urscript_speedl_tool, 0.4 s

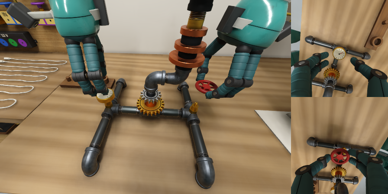R 143 152 201, -16 99 -2, 15 0 -99, 42, tips 0 -29 145, 12 29 146, -12 30 146. L -100 140 203, 0 100 -1, -16 1 99, 54, tips 0 36 145, 12 -35 147, -12 -35 147. Base. Head -16 44. Camera 268, 0 69 72, 100 0 0

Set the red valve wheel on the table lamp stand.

speedl(in_tool([-0.038, 0.024, 0.012, -0.02, -0.03, -0.22]), a=5) # right
rq_move(201) # right
set_thumb([0.000, 0.000, 0.000]) # right
set_index([0.000, 0.000, 0.000]) # right
set_middle([0.000, 0.000, 0.000]) # right
speedl(in_tool([0.000, 0.000, 0.000, 0.00, 0.00, 0.00]), a=5) # left
rq_move(145) # left
set_thumb([0.000, 0.000, 0.000]) # left
set_index([0.000, 0.000, 0.000]) # left
set_middle([0.000, 0.000, 0.000]) # left
set_base([0.000, 0.000, 0.000])
set_head([0.00, 0.00])
